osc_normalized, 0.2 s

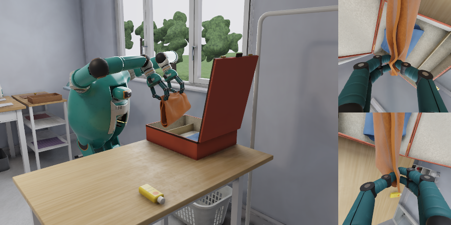R 488 -89 319, 50 0 -87, 87 1 50, 0, tips 0 -3 143, 12 14 146, -12 14 146. L 487 116 322, 50 0 -86, -86 0 -50, 6, tips 0 9 143, 12 -15 145, -12 -13 145. Base. Camera 1194 -1407 624, -44 86 -25, 89 45 -1

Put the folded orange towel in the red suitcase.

[0.000, 0.000, 0.000, 0.000, 0.000, 0.000, 1.00, 0.000, 0.000, 0.000, 0.000, 0.000, 0.000, 0.000, 0.000, 0.000, 0.000, 0.000, 0.000, 0.000, 0.000, 0.000, 1.00, 0.000, 0.000, 0.000, 0.000, 0.000, 0.000, 0.000, 0.000, 0.000, 0.108, 0.107, -0.015]
